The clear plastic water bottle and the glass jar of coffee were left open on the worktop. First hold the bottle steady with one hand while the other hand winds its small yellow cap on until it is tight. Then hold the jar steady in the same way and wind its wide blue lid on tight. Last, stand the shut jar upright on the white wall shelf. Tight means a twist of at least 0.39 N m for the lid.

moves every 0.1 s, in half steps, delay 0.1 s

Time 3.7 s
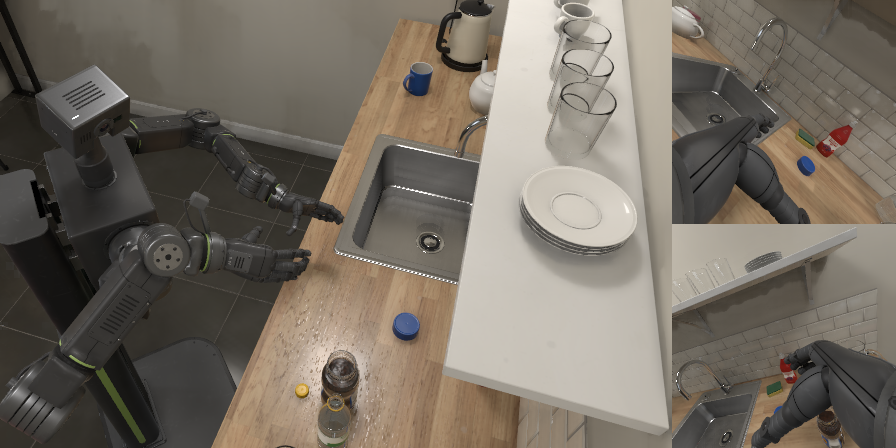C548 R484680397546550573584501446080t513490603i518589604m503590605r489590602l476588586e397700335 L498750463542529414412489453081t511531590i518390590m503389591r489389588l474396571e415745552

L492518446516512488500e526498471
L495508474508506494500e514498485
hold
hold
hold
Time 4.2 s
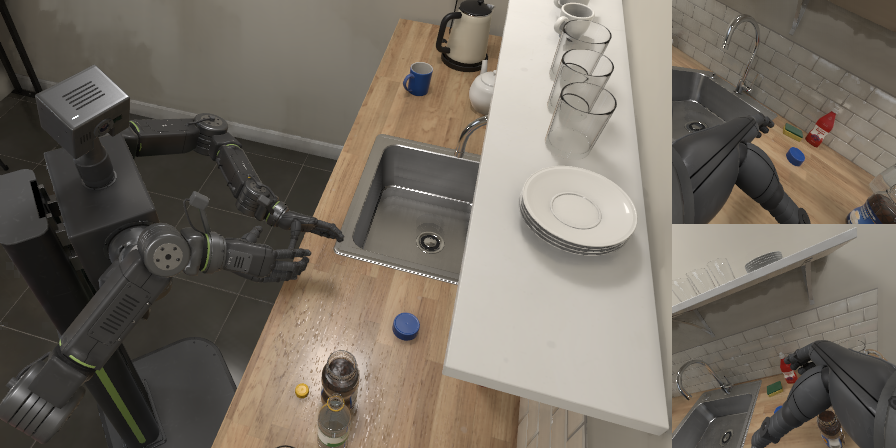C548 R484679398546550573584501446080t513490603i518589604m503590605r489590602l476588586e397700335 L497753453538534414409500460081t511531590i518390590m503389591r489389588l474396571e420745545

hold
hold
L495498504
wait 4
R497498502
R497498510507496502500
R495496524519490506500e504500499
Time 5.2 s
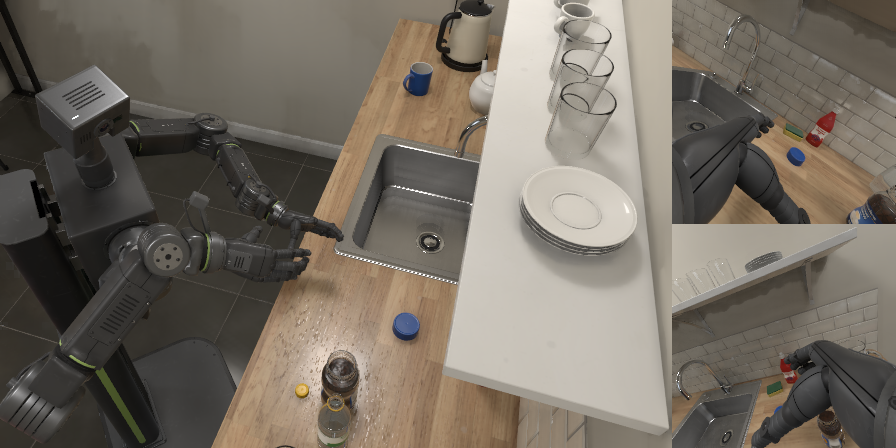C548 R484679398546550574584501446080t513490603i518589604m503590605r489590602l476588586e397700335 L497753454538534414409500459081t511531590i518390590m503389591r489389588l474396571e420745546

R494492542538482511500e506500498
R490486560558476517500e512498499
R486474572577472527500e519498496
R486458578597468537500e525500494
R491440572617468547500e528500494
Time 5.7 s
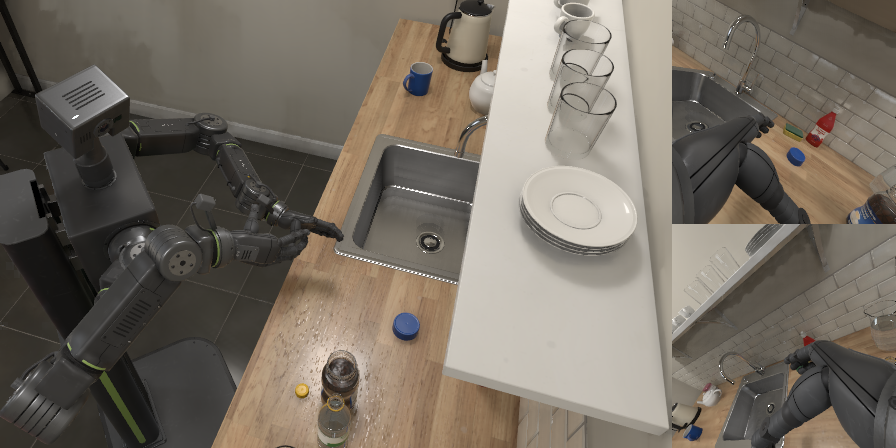C548 R482676409530524592589528464080t513490603i518589604m503590605r489590602l476588586e399700335 L497753454538534414409500459081t511531590i518390590m503389591r489389588l474396571e420745546

R501420554636470559500e532502493
R519408526650476571500e534504492
R546404491662482584500e540504493
R579420452669492596500e542508493
R612452419674502610500e544506495
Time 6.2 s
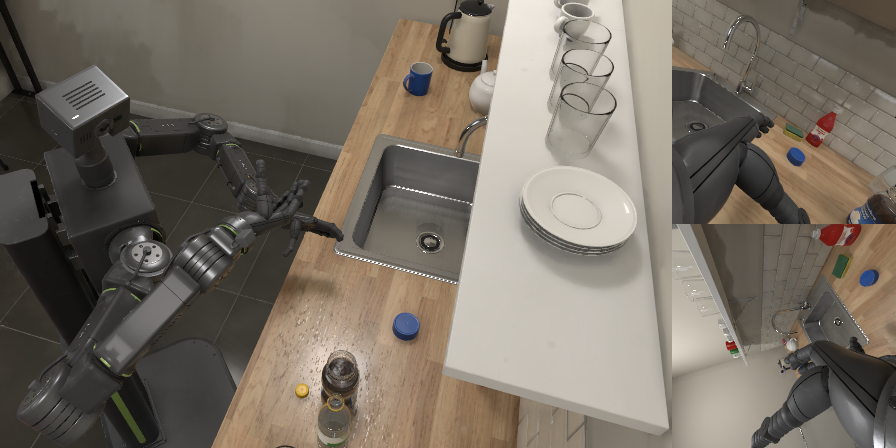C548 R485657416522441578564569534080t513490603i518589604m503590605r489590602l476588586e406699334 L497753454538534414409500459081t511531590i518390590m503389591r489389588l474396571e420745546

R639504395672510621500e542506496
R652562382668520629500e540502497
R647624383658530636500e540504497
R626678394646538640500e539504499
R591718418632542641500e536506498
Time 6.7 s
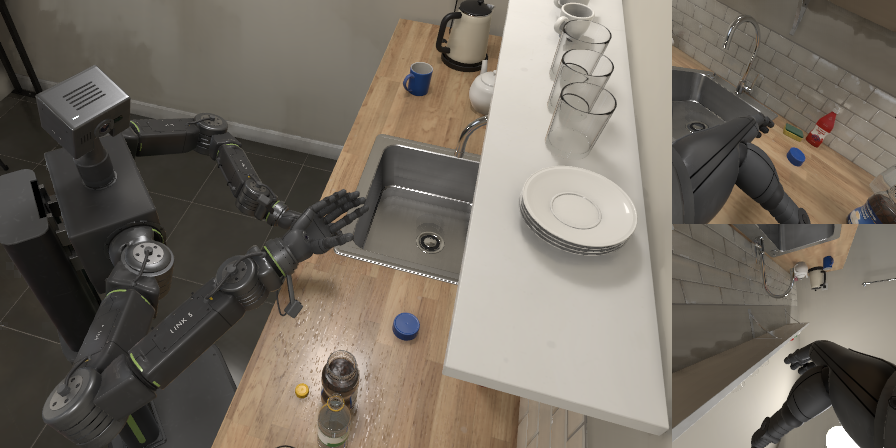C548 R517664391586450488526521594080t513490603i518589604m503590605r489590602l476588586e415701333 L497753454538534414409500459081t511531590i518390590m503389591r489389588l474396571e420745546

R550736443615546639500e537506500
R508732467599546633500e534500502
R473714487582544624500e531502502
R450684503565538611500e526502501
R437648512550532595500e527506503 L496498501
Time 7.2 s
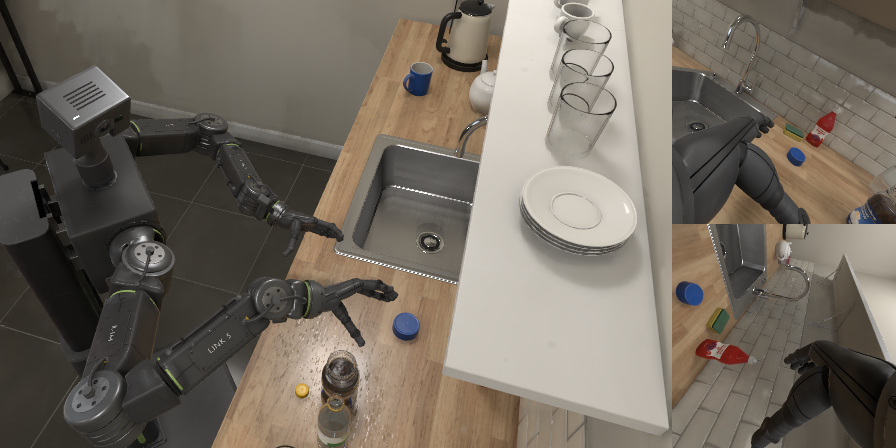C548 R524714380572558461555487582080t513490603i518589604m503590605r489590602l476588586e422702333 L497753454538534414409500459081t511531590i518390590m503389591r489389588l474396571e420745546

R439610515537526577500e520504500
R450574513525518557500e518506501
R464544509515512536500e514502502
hold
hold
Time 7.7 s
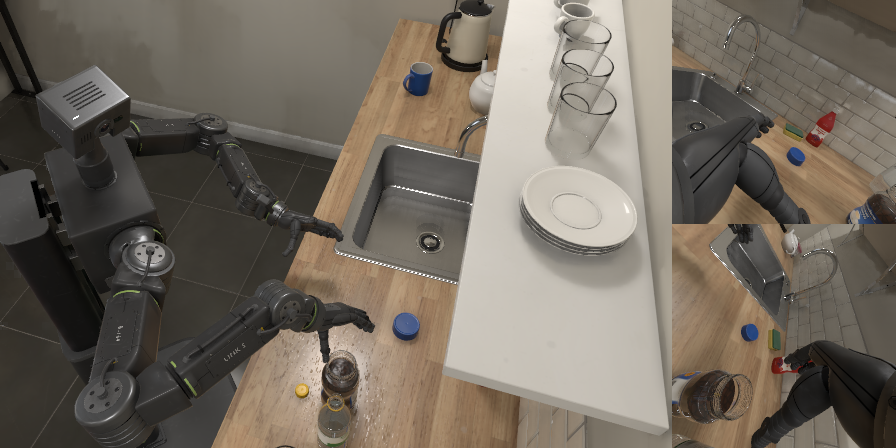C548 R513735382531590470571499571080t513490603i518589604m503590605r489590602l476588586e425703333 L497753454538534414409500459081t511531590i518390590m503389591r489389588l474396571e420745546

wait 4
R496496501
R494496502
hold
hold
hold
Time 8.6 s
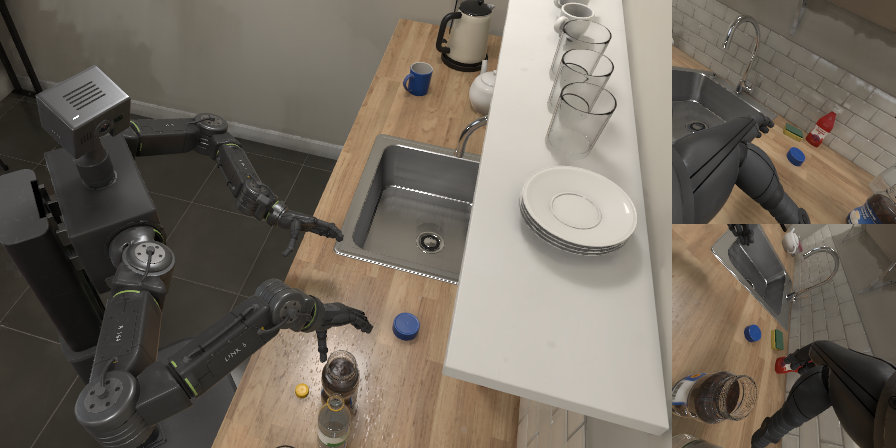C548 R512735383530591470571500570080t513490603i518589604m503590605r489590602l476588586e425703333 L497753454538534414409500460081t511531590i518390590m503389591r489389588l474396571e420745546

R497500500m500499500
R496510498t500503501i500498501r500499500l500499501
R498522497t500509502i500495501m500497500r500497500l500498501
R498542494t500503501i500499501m500499500
R498558491t500510502i500494501m500495500r500497500l500498501
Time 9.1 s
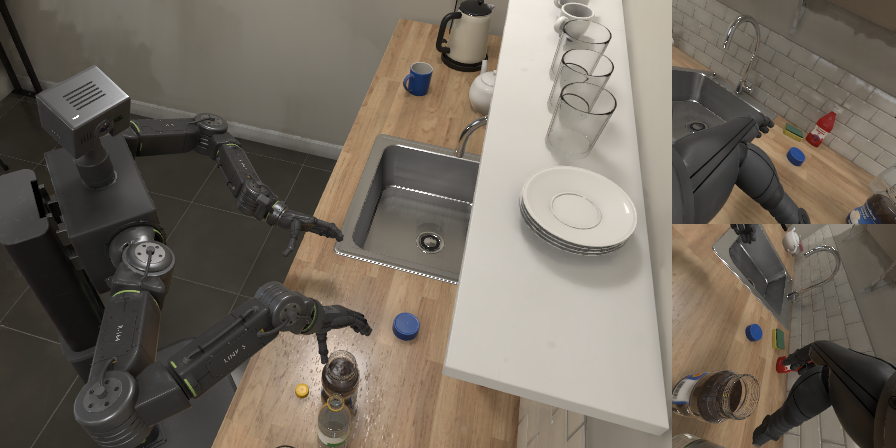C548 R512739382530591470571500570078t513495605i518585605m503588605r490587602l476586587e425702333 L497753454538534414409500460081t511531590i518390590m503389591r489389588l474396571e420745546

R497566490t500498499i500500501m500498500
R497564492t500498499m500498500l500501500
R496556495r500499500l500499501
R496546498t500498500l500499501
R497534500
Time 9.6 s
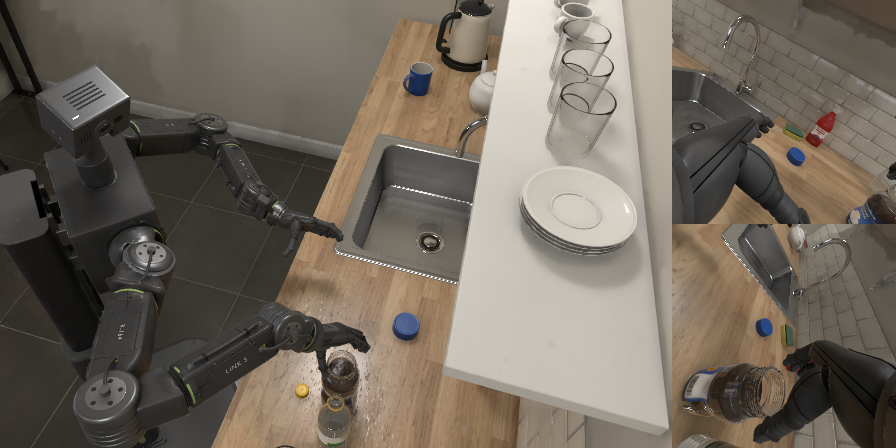C548 R512751380530591470571500570078t513494604i518585605m503585605r490585602l476585587e424702333 L497753454538534414409500460081t511531590i518390590m503389591r489389588l474396571e420745546

R497524500
hold
hold
hold
R497498502t500502500i500497500m500497500r500497500l500498501
Rt500508500i500492500m500491500r500492500l500493503
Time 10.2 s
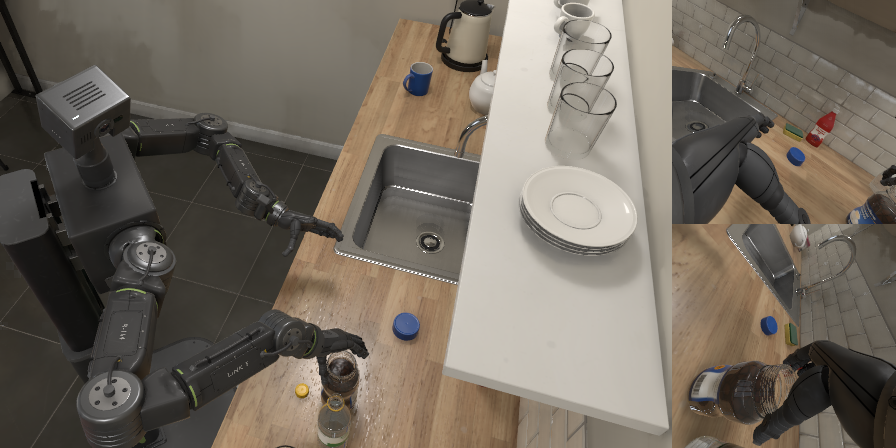C548 R512755380530591470571500571078t513494605i518585605m503585605r490585602l476584588e424702333 L497753454538534414409500459081t511531590i518390590m503389591r489389588l474396571e420745546

Rt500511500i500488500m500488500r500488500l500489503
Rt500510500i500489500m500488500r500488500l500489502
Rt500510500i500489500m500488500r500488500l500495500
Rt500506500i500501500m500499500r500495500l500498499
Rt501513500i500495500m500498500
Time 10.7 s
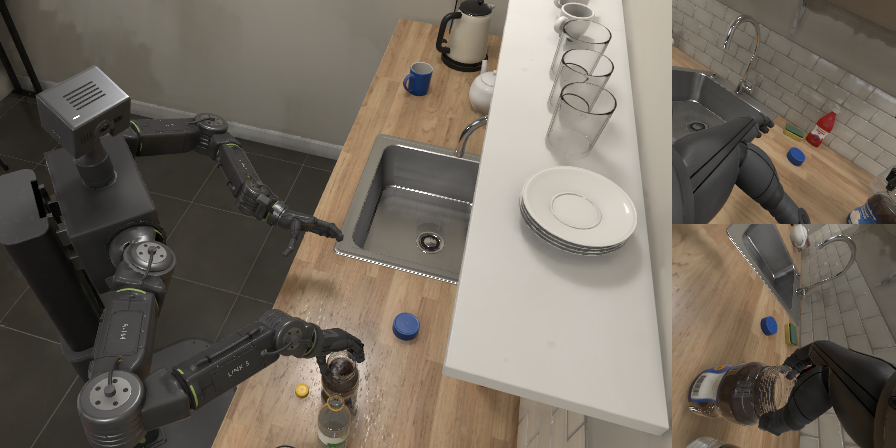C548 R512755380530591470571500571054t513505605i518572606m503571606r490568602l477570592e424702333 L497753454538534414409500459081t511531590i518390590m503389591r489389588l474396571e420745546

Rt501528496i500487499m500495499r500498500
Rt503537491i499480497m500490498r500495499
Rm500489498r500494499
Rt503537490i499477496m501486497l500497500
hold
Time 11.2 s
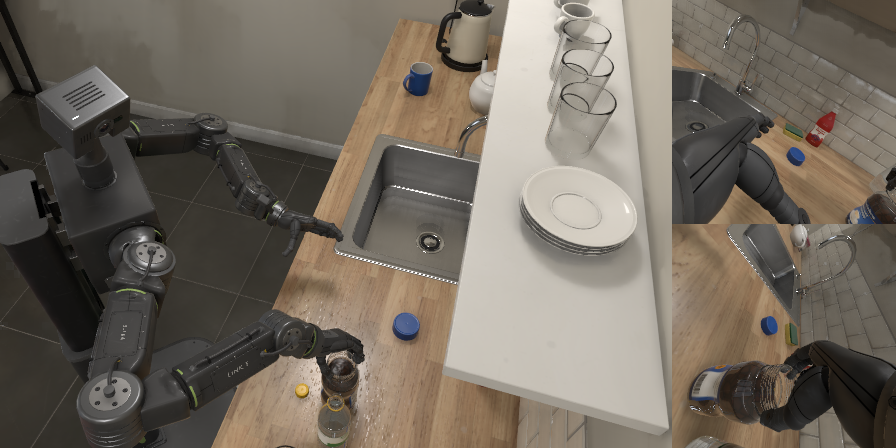C548 R512755380530591470571500571051t513508605i518572605m503572605r489568602l477570592e424702333 L497753454538534414409500460081t511531590i518390590m503389591r489389588l474396571e420745546

Rr501494500
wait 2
R496488501
R497476502
R501462514
R505454531
R514458559t499537490m500488498r501495499
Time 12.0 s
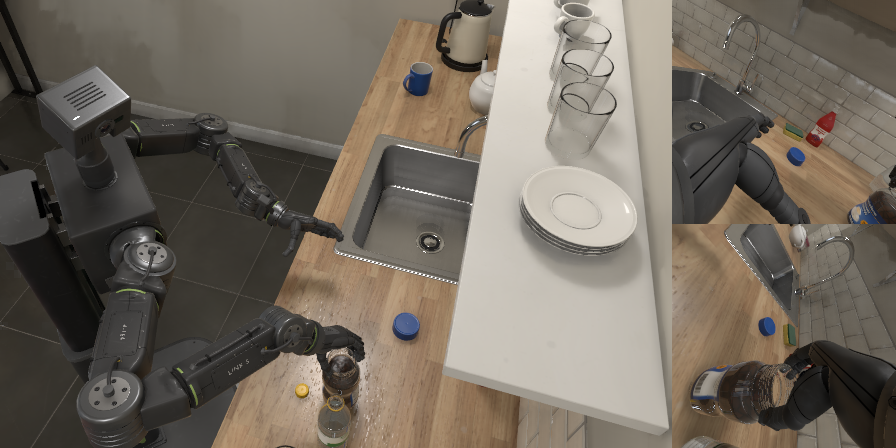C548 R513752381530591470571500570051t515508605i518572605m503571605r489566602l477567592e424702333 L497753454538534414409500459081t511531590i518390590m503389591r489389588l474396571e420745546

R522470583
R529482603
R532490613
R533494618
R531494619
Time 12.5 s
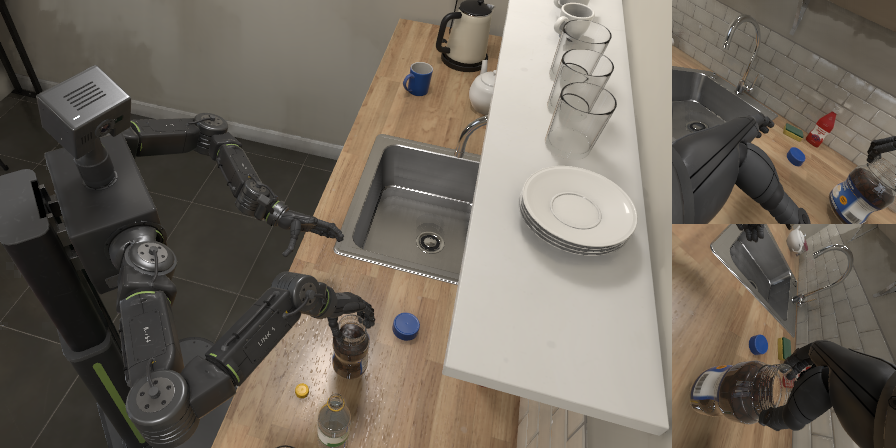C548 R518747399529591470571500570051t515508605i518572605m503571605r490566602l477567592e441707336 L497753454538534414409500459081t511531590i518390590m503389591r489389588l474396571e420745546

R531496619
R531496619
R531496619e611554589
R531494619t498537490m501488498e601540597
R531494619e591518599
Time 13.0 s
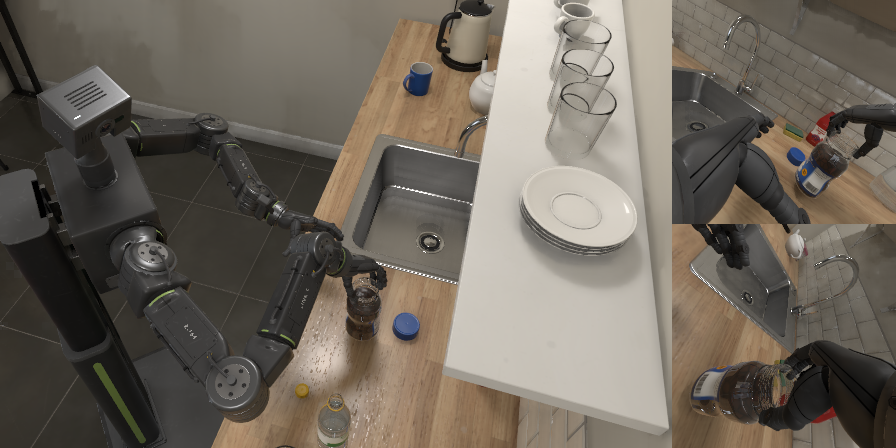C548 R526748424529591470571500570051t514508605i518572605m503571605r490566602l477567592e467719350 L497753454538534414409500459081t511531590i518390590m503389591r489389588l474396571e420745546

R531494619e581494599
R531496616e570480598
R529496610e560464595
R524504589e544468577
R517514567e528472559 Le502500499
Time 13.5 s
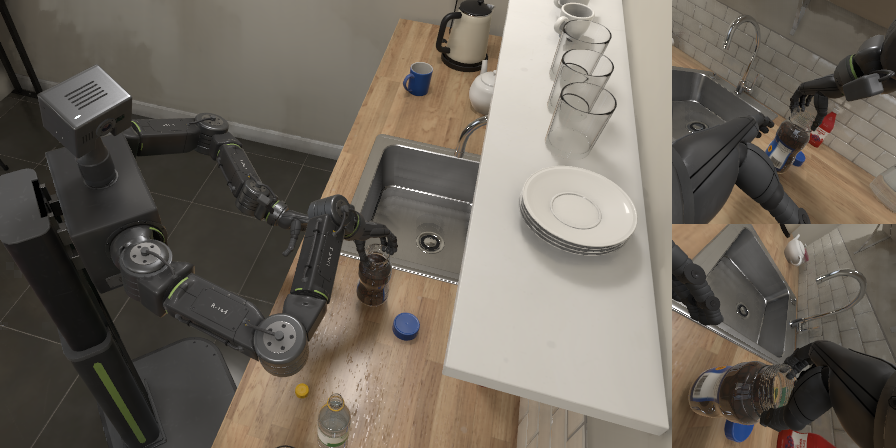C548 R533748448529591470571500570051t513508605i518572605m504571605r490566602l477567592e483719371 L497753454538534414409500459081t511531590i518390590m503389591r489389588l474396571e420745546

R509524538e515484534
R502530519e506486515
R498528504e501488504
R496522501e500492500
Re500496500
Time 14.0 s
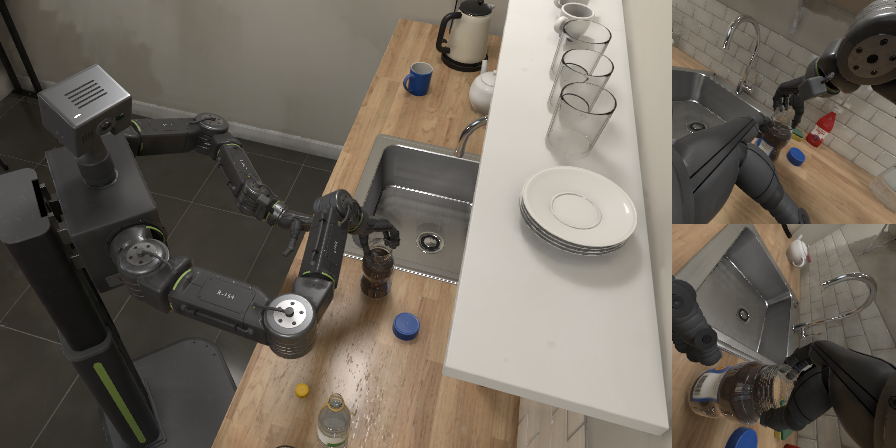C548 R535754455530591470571500570051t513508605i518572605m504571605r490566602l477567592e487715378 L497753454538534414409500460081t511531590i518390590m503389591r489389588l474396571e420745546

hold
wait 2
R497500500
hold
R497502500t500520497i499489499m500493499r500497500
Rt501500500i500500501m500499500r500499500
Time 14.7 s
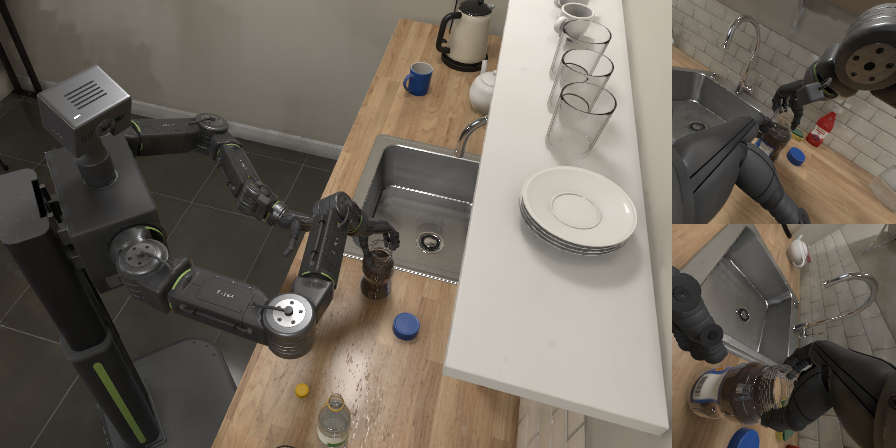C548 R535755455530591470571499570051t512508605i518572605m503571605r490567602l477567592e487714378 L497753454538534414409500459081t511531590i518390590m503389591r489389588l474396571e420745546

Rt500499500i500501500m500501500r500501500l500501500
Rt500499500i500502500m500502500r501502500l500502500
Rt500499500i500502500m500502500r501503500l500503500
Rt500499500i500503500m500503500r500503500l500504500
Rt501492499i500507500m500508500r500510500l500509499
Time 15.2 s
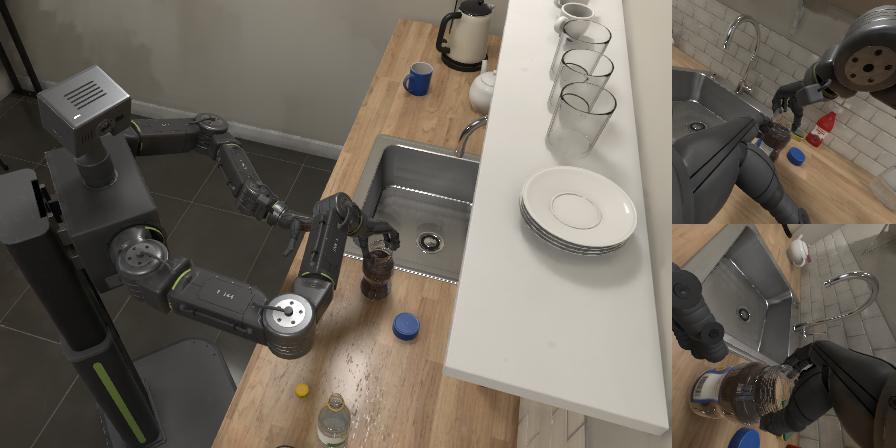C548 R535755455530591470571500570057t512504605i518574605m503574605r490569602l477569592e487714378 L497753454538534414409500459081t511531590i518390590m503389591r489389588l474396571e420745546

Rt501490500i500508501m500512500r500514500l500511497
Rt501493500i500507500m500508500r500512499
Ri500501500m500502500r500505499l500505498
R497490500500498500500t500501500m500497500r500500499
R497478500500496500500t500501500r500499500
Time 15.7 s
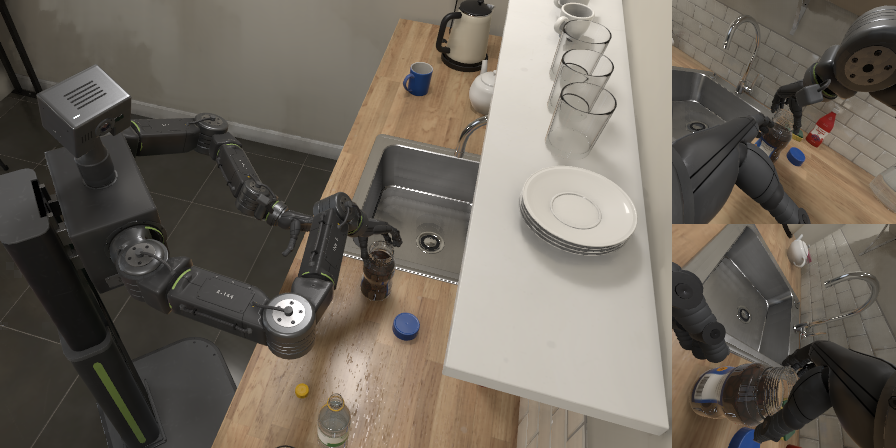C548 R535755455530591470571500570076t513495604i518583606m503585606r489584602l476581589e487714378 L497753454538534414409500459081t511531590i518390590m503389591r489389588l474396571e420745546

R495460494500492500500t500501500i500501500m500501500r500499500
R491444484500488500500t500507501i500498500m500499500
R484440462500484500500t500501500i500499500r500499500l500499500
R477444432500482500500t500505501
R468454407500480500500t500511501i500495501m500497500r500498500l500499500
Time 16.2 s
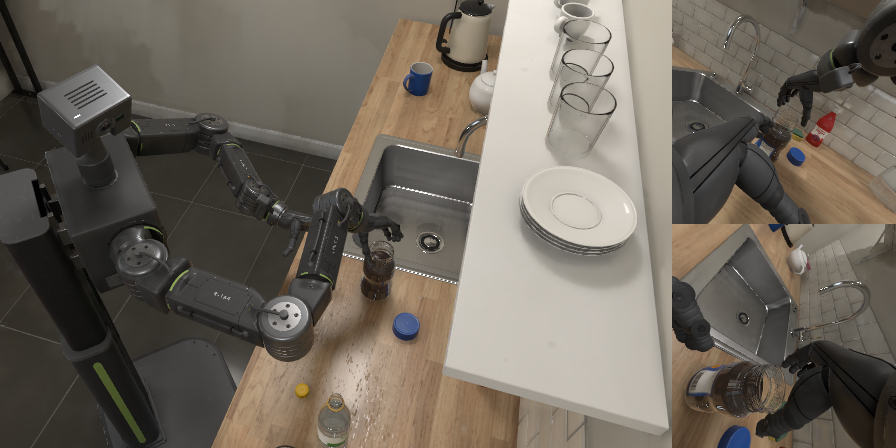C548 R535748452531591472566500575069t513500605i518581606m503582606r489582602l476582589e485712374 L497753454538534414409500460081t511531590i518390590m503389591r489389588l474396571e420745546

R464462387500480500500t500499500i500501500m501500500
R459468378498480501500t500504500i500498500m500499500l500500501
R460470375498480501500t500494499i500502499
R459472374498480501500t500498500i500502500r500499500l500499501
R459470374500480500500t500508500i500497501m500496500
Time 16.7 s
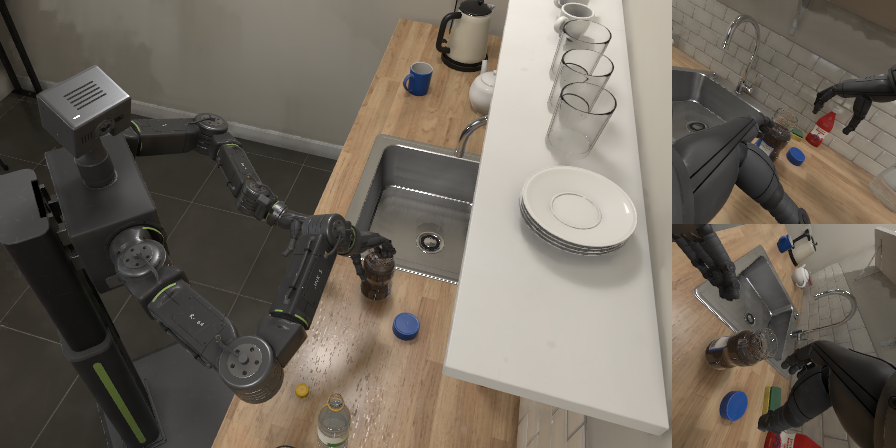C548 R528740430536591477555500584063t513504605i518579606m503580606r489581602l476581589e470713354 L497753454538534414409500460081t511531590i518390590m503389591r489389588l474396571e420745546

R459472374500480500500t500497500i500501500m501500500
R459470374500480500500t500507500i500496500m500498500e396522437
R459472374498480501500t500495499i500503499m500500499r500499500l500499500e400526452
R459470374498480501500i500499499m500499500e406530460
R459470374500480503500t500496499i500502499m500499500r500498500l500499500
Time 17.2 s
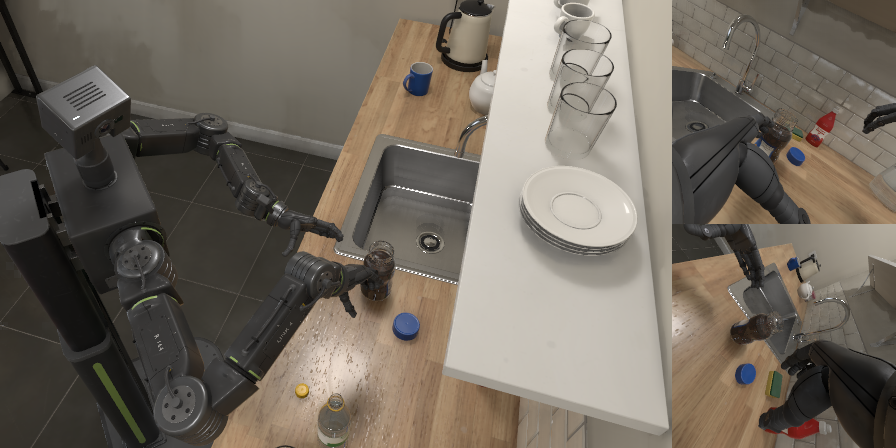C548 R520734404539590483542499591060t513506606i518579606m503578605r489580602l476580590e448717338 L497753454538534414409500460081t511531590i518390590m503389591r489389588l474396571e420745546

R460472373500480503500t500508500i500496500m500496500e419514475
R460472373500480503500t500500499i500498500m500499500e419498478
R460472373500480500500t500504500i500496500m500498500e422480483
R460470375500480500500t500496500i500499500m500501500l501498501e428466486 Le502498499
R461470380500480500500t500497500e435458493
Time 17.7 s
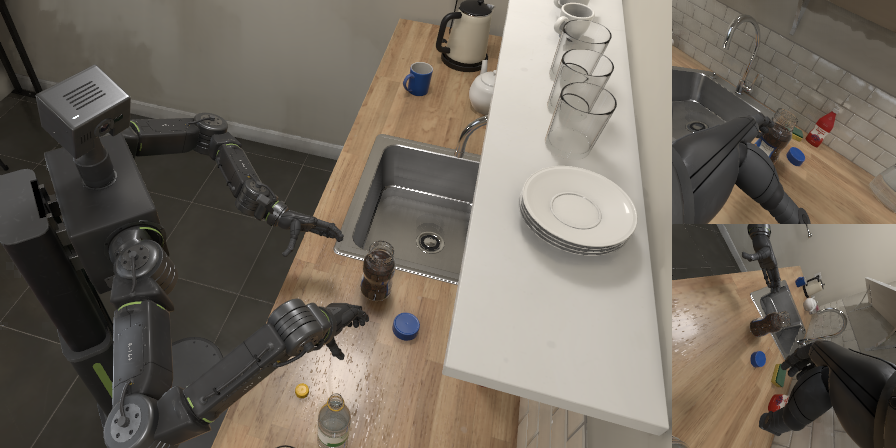C548 R513728378540591489528499596058t513505605i518577606m503576605r489578602l476579590e430719332 L497753454538534414409500460081t511531590i518390590m503389591r489389588l474396571e420745546

R466474393498484501500e448452497
R471478414498488501500l500501500e464460499
R482486442497492500500e476468501
hold
R493496488
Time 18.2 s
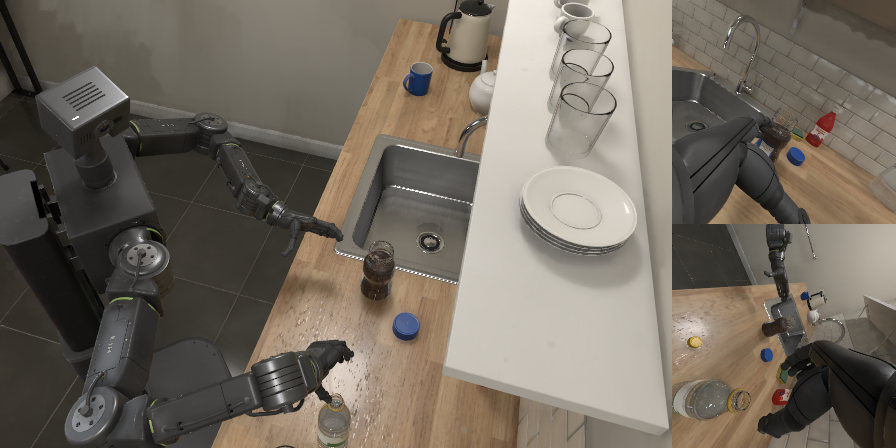C548 R507723357542591494517499599061t512502605i518576606m503576605r489578602l477578590e419711331 L497753454538534414409500460081t511531590i518390590m503389591r489389588l474396571e420744546

hold
hold
hold
R498510501t500502500i500498500m500499500r500497500l500498501
R501522502t500506500m500498500r500496500l500497501e496492501
